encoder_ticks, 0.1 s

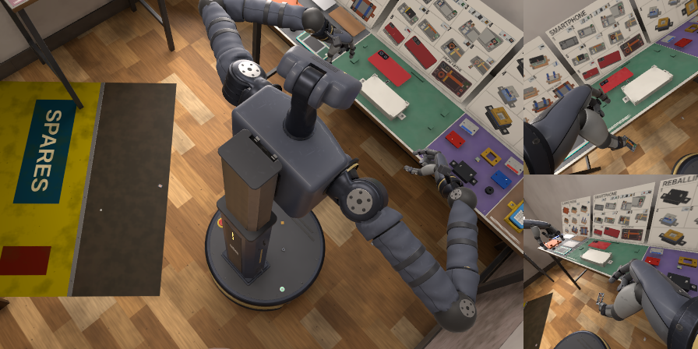R joints 126 100 -141 131 115 -34 13, 373 -221 940, -18 72 -67, 97 25 1, 29, tips 15 17 124, 15 77 126, 6 43 75, -10 40 66, -21 39 59. L joints 69 68 -69 128 64 -61 56, 477 190 941, -5 -25 -97, -98 19 0, 53, tips 15 -1 124, 15 -93 126, 6 -44 74, -10 -40 66, -21 -39 59. Torso joints 642. Base. Camera -400 -315 2164, 29 27 -92, 74 -67 4
3486,3185,448,3533,3356,1664,2201,29,15,17,124,15,77,126,6,43,75,-10,40,66,-21,39,59,2831,2822,1259,3499,2779,1353,2686,53,15,-1,124,15,-93,126,6,-44,74,-10,-40,66,-21,-39,59,642,0,0,2048

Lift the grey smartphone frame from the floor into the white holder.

3372,3182,603,3535,3219,1605,2252,15,15,24,124,15,69,126,5,43,74,-10,41,66,-22,39,59,2804,2926,1259,3532,2824,1421,2614,53,15,-1,124,15,-92,125,6,-44,74,-10,-40,65,-21,-39,59,642,0,0,2048
